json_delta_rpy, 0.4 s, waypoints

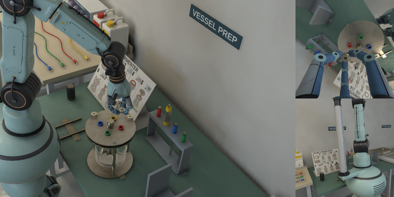R 299 -234 1119, 13 -9 -99, -28 95 -12, 19, tips 0 -15 146, 16 10 146, -16 9 146. Base. Camera -228 -1088 2036, 46 61 -65, 84 -54 8

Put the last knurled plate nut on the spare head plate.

{"arm": {"position": {"x": -55.6, "y": -41.9, "z": -52.3}, "rotation": {"roll": 4.1, "pitch": 7.1, "yaw": 8.4}, "grip": 0.03, "thumb": {"thumb_x": 0.0, "thumb_y": 12.4, "thumb_z": -6.0}, "index": {"index_x": -16.7, "index_y": -9.6, "index_z": -9.1}, "middle": {"middle_x": 15.0, "middle_y": -9.2, "middle_z": -8.9}}, "base": {"forward": 0.0, "left": 0.1, "turn_left": 0.0}}
